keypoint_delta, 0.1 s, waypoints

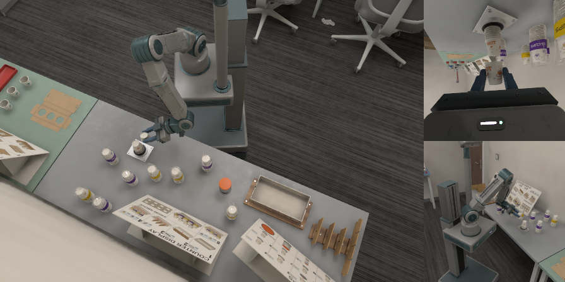R -363 1300 606, -90 42 -15, 17 1 -99, 37. Base. Camera 1443, -4 91 41, 100 4 0

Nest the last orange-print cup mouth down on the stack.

R466501492500500495499501504 B500500499
